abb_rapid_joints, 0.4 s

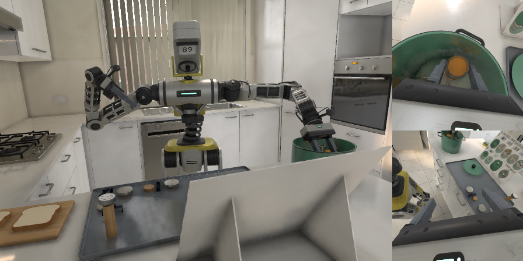R joints -9 62 59 135 -50 92 -47, 260 -256 309, 33 76 -56, 91 -11 40, 110. L joints 52 86 -60 101 -117 48 37, 499 494 105, 64 13 -76, 21 -98 0, 53. Torso joints 463. Base. Camera 1376 -3 430, -97 2 -23, 4 100 -4
T_ROB_R: MoveAbsJ [-8.7,61.8,59.0,134.9,-50.0,91.7,-47.0], vmax, fine, tool0;
T_ROB_R: g_MoveTo 110.0;
T_ROB_L: MoveAbsJ [52.0,86.2,-60.0,101.1,-116.9,47.5,36.7], vmax, fine, tool0;
T_ROB_L: g_MoveTo 53.0;
Set_torso [463.1];
Set_base [0.0,0.0,0.0];

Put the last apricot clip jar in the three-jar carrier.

T_ROB_L: MoveAbsJ [51.3,86.1,-60.4,100.9,-117.5,46.4,37.2], vmax, fine, tool0;
T_ROB_L: g_MoveTo 43.1;
